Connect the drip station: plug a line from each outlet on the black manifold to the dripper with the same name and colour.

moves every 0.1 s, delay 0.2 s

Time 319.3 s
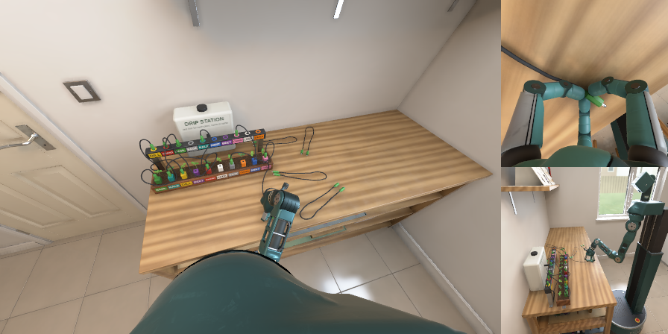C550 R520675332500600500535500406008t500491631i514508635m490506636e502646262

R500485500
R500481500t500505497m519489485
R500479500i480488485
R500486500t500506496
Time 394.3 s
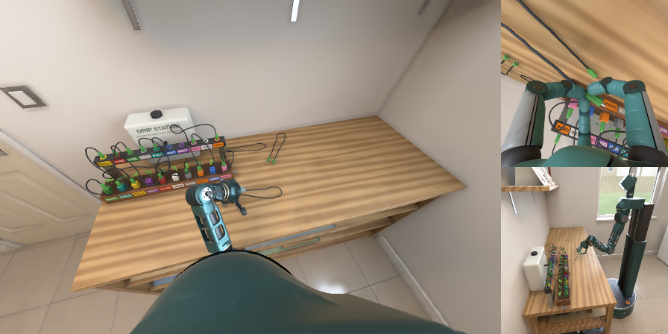C550 R475653347499584555402510483007t500492633i513507637m489506637e484645265

R447477502518479482500
R444484501516479482500
R442490499515478482500
R442495498514478481500
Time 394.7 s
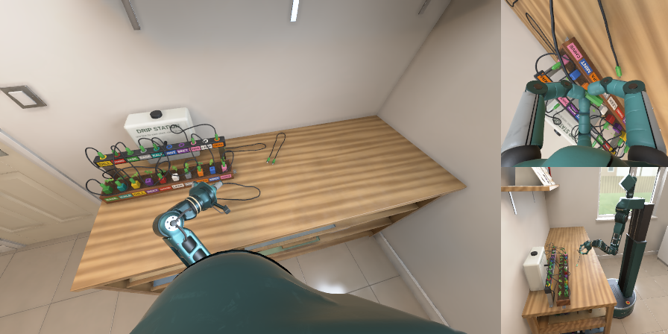C550 R455640344500565576418544463007t500492633i513507637m489506637e482646258

R443499497514478480500
R444500500515477479500
R444500505515476478500
R444498508514477480500
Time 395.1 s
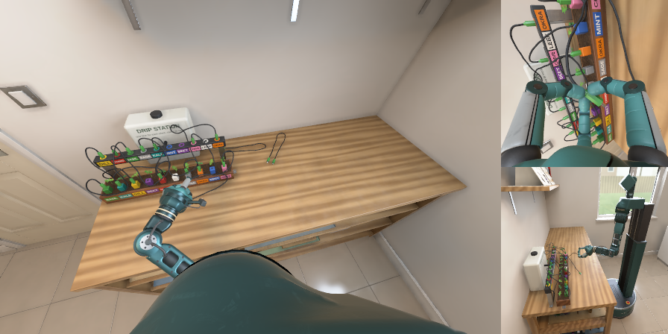C550 R430637344491549587449572454007t500492633i513507637m489506637e479645255

R445494509512479483500
R446492511511481485500
R449492513510484486500
R457494517507488488500
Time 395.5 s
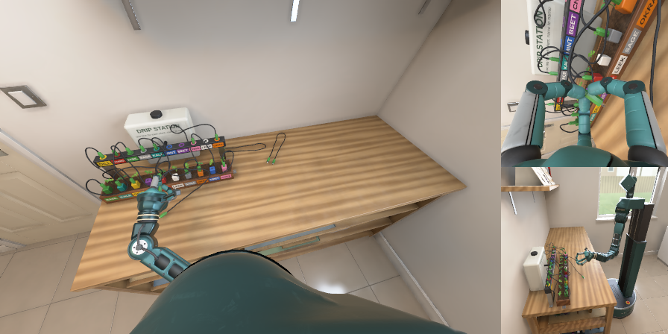C550 R406635346475536590488591460007t500492633i513507637m489506637e475644257

R467496522505492491500
R475500532503496495500
R479506543502498498500
R483511541500499499500
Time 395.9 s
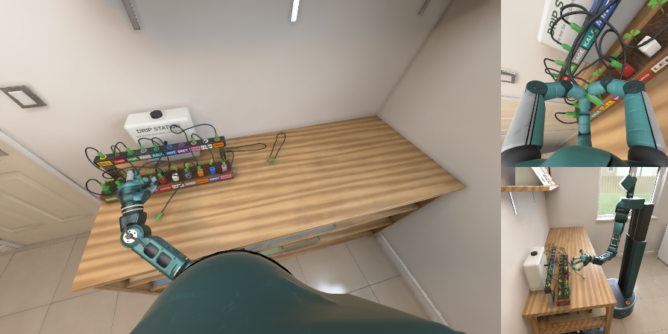C550 R387633353465532588512595471007t500492633i513507637m489506637e465640264

R488515530
R494512517
hold
R501500501
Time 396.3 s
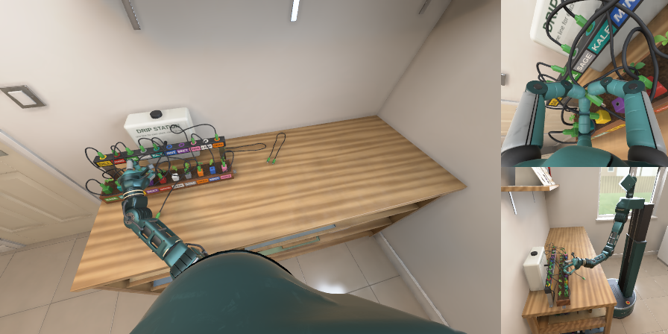C551 R379637368464531588515595472007t500492633i513507637m489506637e456633274

hold
hold
hold
R499508502
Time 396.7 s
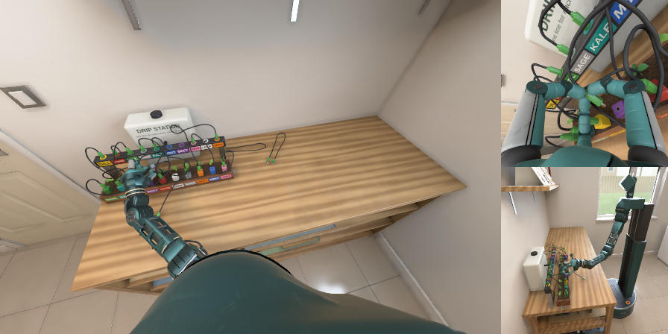C550 R378638370464531588515595472007t500492633i513507637m489506637e455632275

R498515504501499500500
R499516503
R500513501
R500513500499500499500
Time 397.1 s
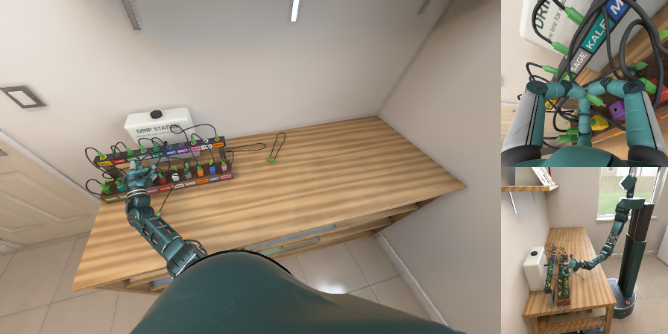C550 R378642371464531588515595473007t500492633i513507637m489506637e454631276

R501514501
R501509503i479488484
R502507501
R504506498
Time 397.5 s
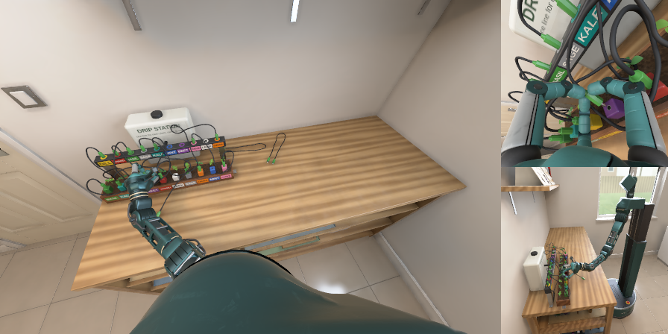C550 R378646371465531588516595473007t500492633i512507637m489506637e453630277

R505506495t500508494
R505507493m520488483
R505507491i479488483
R505509488
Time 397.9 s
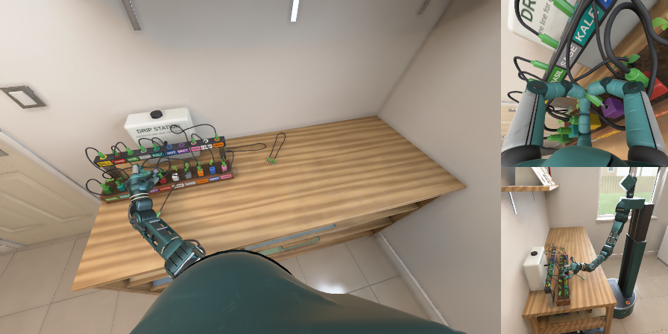C550 R378646370465531588515595473007t500492634i512507638m489506638e453631276

R506511487m521488482
R505516488t500509493i478488482
R504520489
R503523490
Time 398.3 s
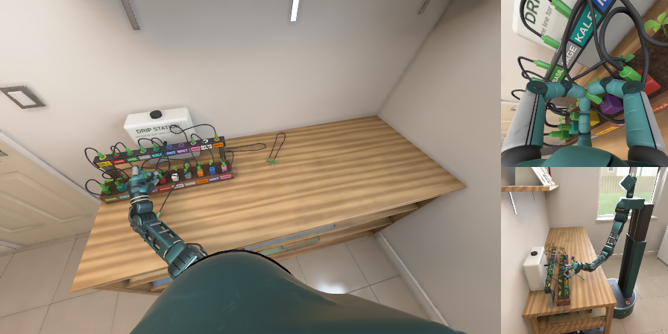C550 R379646367464529589514596474007t500491635i512507639m489507639e455633274

R503525491i478487480m522487480
hold
hold
R502525493496499497500
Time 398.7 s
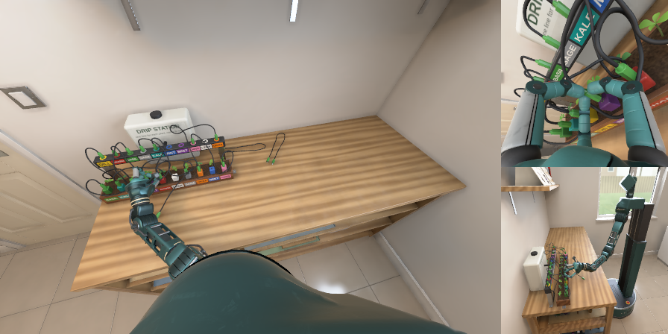C550 R379646366464527589512596476008t500490635i512507640m489507640e455633274

hold
hold
R502521492
R502518491
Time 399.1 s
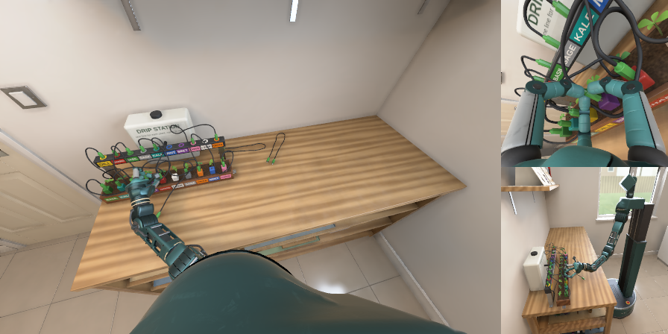C550 R380646366464527589512596476008t500490635i512507640m489506641e455633274

R503516490
R503516490
R502518491
R502520493
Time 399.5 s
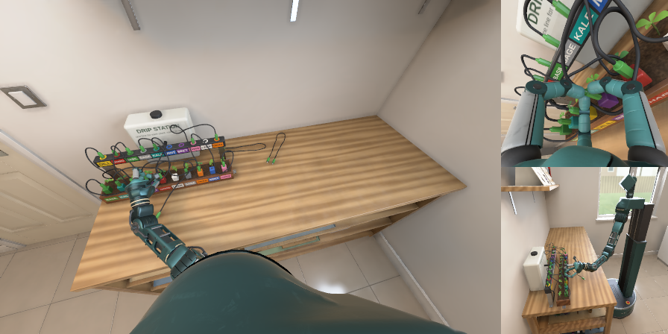C550 R380646364464528589513596475008t500491633i512507641m489507641e457634272

R501523495
R501525496
hold
hold
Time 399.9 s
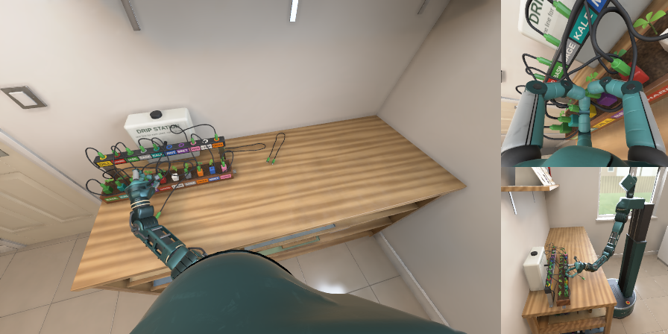C550 R380646364464527589512596476007t500492632i513507641m489507641e456634272

R500526497
R500527498
R500526499
R500526497
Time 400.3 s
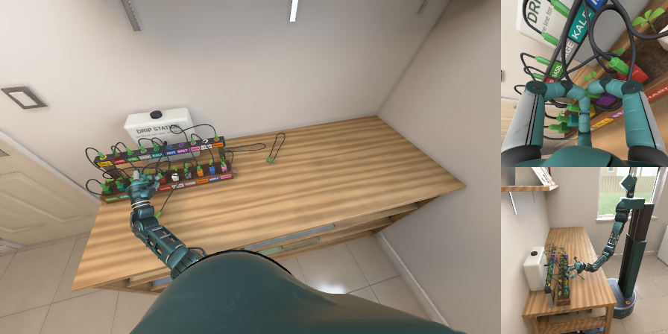C550 R380647364464527589512596476008t500491632i513507641m489507641e456634273

hold
hold
R500518498
R500509499
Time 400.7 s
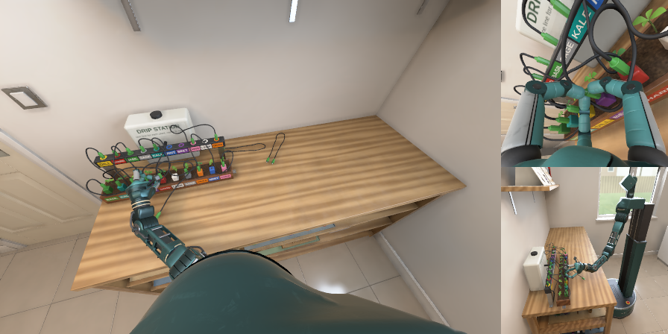C550 R380647365464527589512596476008t500491633i513507641m489507641e455634274

R499504500
R499500500
R499499500t500504498i483490484m516491484
Rt500494502i495497491m504498491
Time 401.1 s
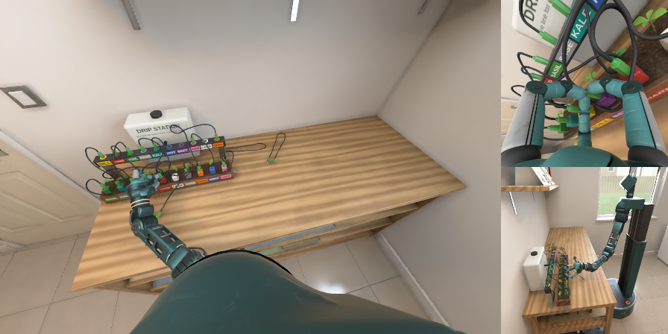C550 R381647364464530588515595473007t500492632i513507641m489507641e457634272

Rt500488504i504502495m495503495
R500500499t500487505i505503496m494504496
Rt500486506i504503497m494503497
Rt500488506m497502500
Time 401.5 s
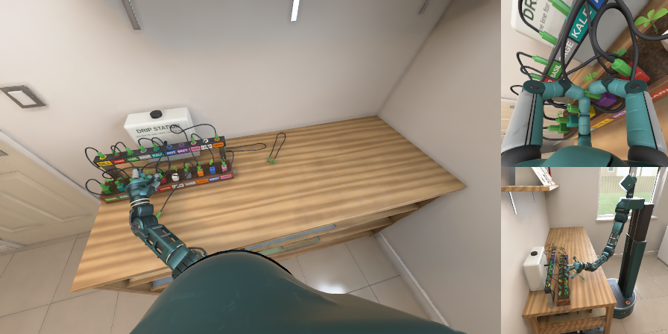C550 R381647364464531588515595473014t500488632i515509637m486508637e458635272

Rt500490505i501500500
R500498501t500492505i500500501
R501496498
R503494495t500493505
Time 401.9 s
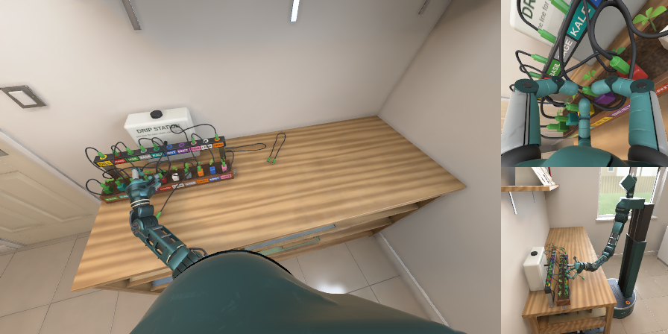C550 R381647364464531588515595472025t500480635i518510636m482510636e458635271

R505491489
R508489483t500498502
R510487477t500503499
R511484473t500506497
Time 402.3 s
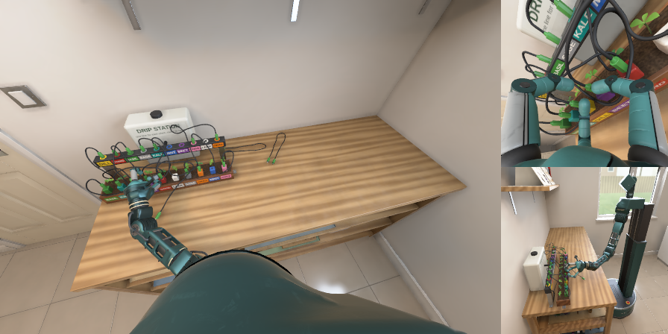C550 R382644360464531588515595473029t500473640i518510637m482510636e460637269

R511484473
R510487476
R506492486
R502497495
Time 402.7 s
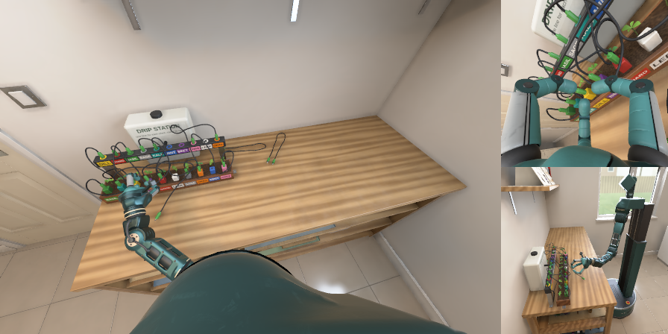C550 R387638349464531588515595472026t500479637i518510637m482510636e467641262

hold
hold
R504502485492503508500
R509504471483507515500
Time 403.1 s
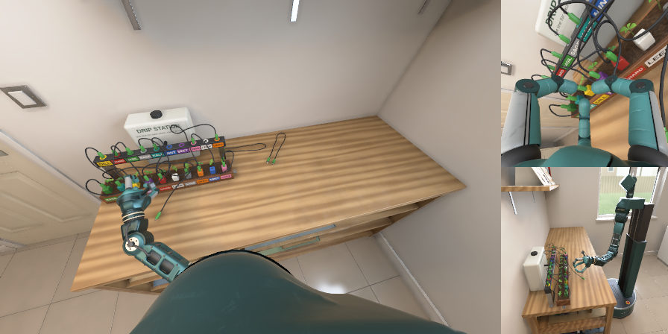C550 R388637347464531588515595473025t500479637i518510637m482510636e469642260

R510510469476510516500
R508517477472511513500
R506522485470512510500
R505523491468512507500
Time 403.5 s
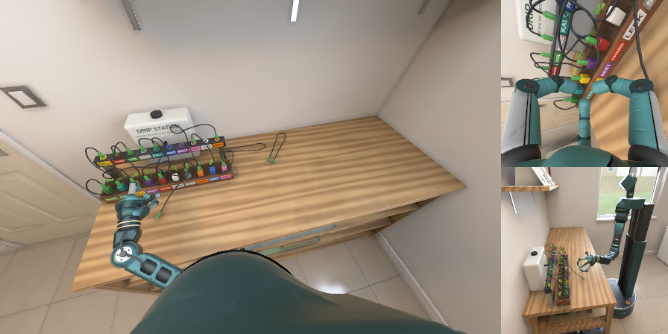C550 R391640336465547581493585448025t500479637i518510637m482510636e470643257

R504523495467512503500
R504523498466511500500
R504524499466509496500
R503524499467507493500
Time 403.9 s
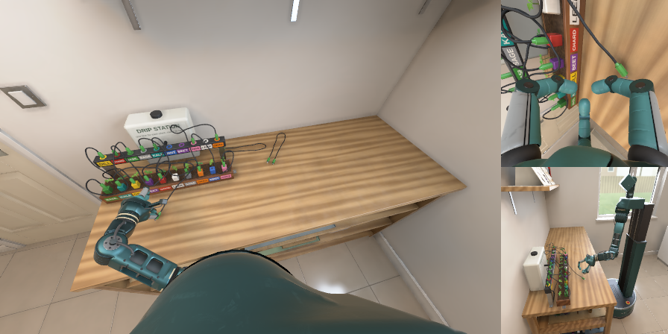C550 R394651332473577558475552418025t500479637i518510637m482510636e463640259

R502522500470506491500
R502519501473505489500
R501514501480503490500
R500509500487502492500
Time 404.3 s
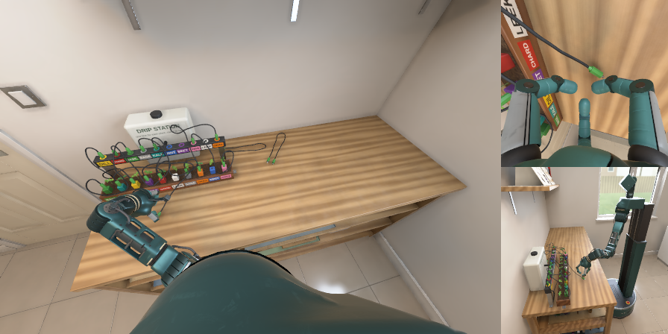C550 R395661330486597519469514406025t500479637i518510637m482510636e452632270

R500507500492501493500
R500506500495500494500
hold
hold
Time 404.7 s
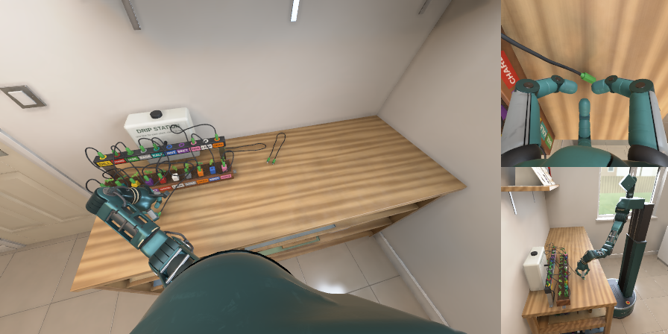C550 R396665330499600501468500405025t500479637i518510637m482510636e445624278

hold
hold
R505509505500506500500
R509518510500510500500
R508519509500508500500
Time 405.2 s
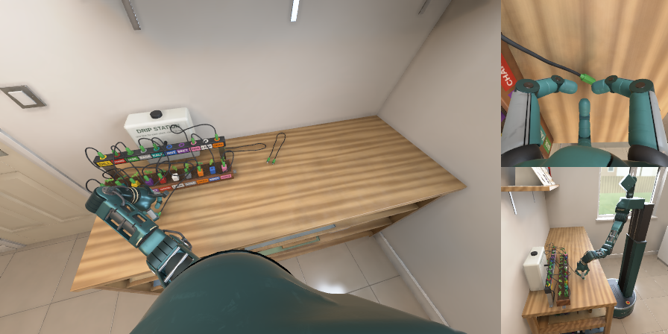C550 R396666330500600500468500405025t500479637i518510637m482510636e444623279

R505516505
R503512502t500501500
R501508500
R500505500
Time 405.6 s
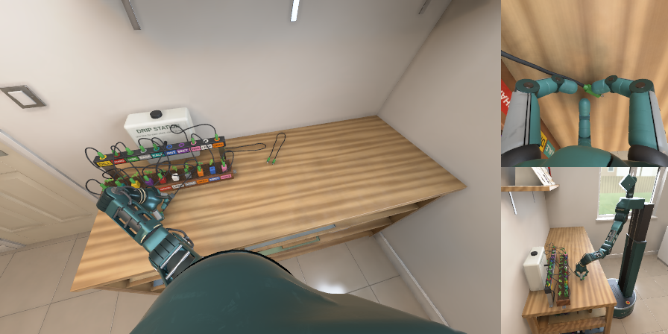C551 R398673333500600500458500409025t500479637i518510637m482510636e445623280

hold
hold
Rt500499501
R500503499
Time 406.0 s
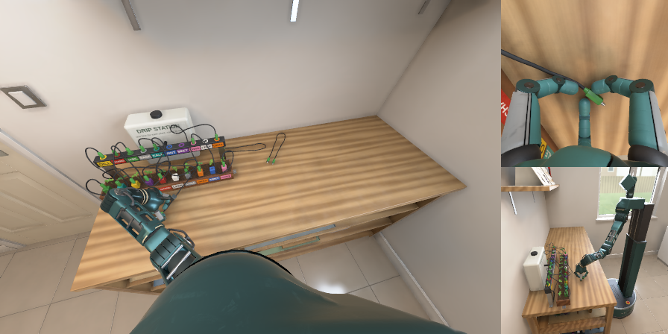C550 R399675334500600500458500409024t500481636i518510637m482510636e445623280

R500502499
Rt500498502i499500500
R502501498
R505501496
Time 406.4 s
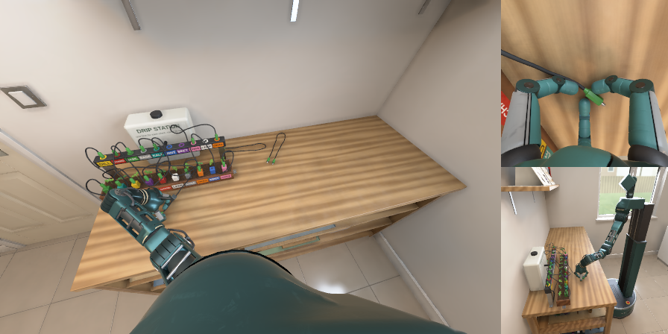C550 R399675334500600500458500409024t500480636i518510637m482510636e445623280

hold
R503502498
hold
Rt500504501i496497500m504498501
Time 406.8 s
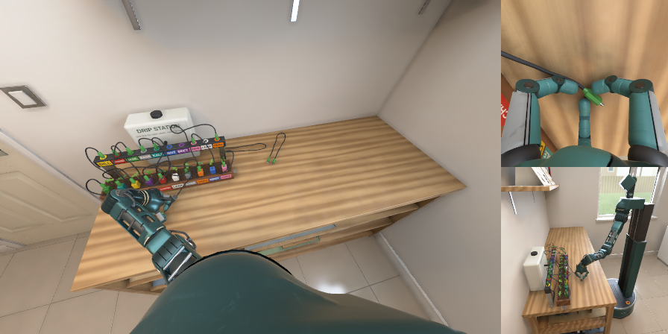C550 R400675333500600500459500409024t500480636i518510637m482510636e446624280

hold
Rt500504500i500500499m504498500
R500503499t500504500m505497500
Rt500504500i501501500m505497500
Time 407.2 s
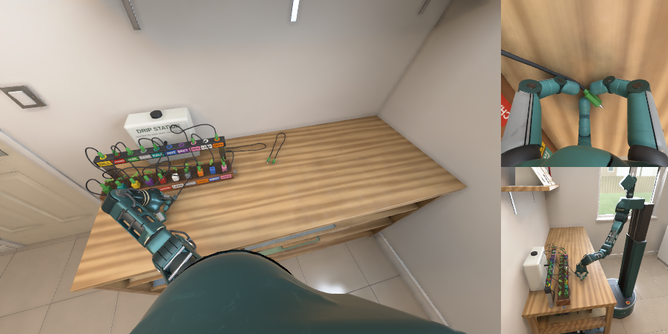C550 R400675333500600500458500409018t500483637i515509637m485509637e447624279

Rt500498501m505497500
Rt500499500i498499500m502499499
Rt500504497i492495495m506496494
Rt500509495i486492491m512493490
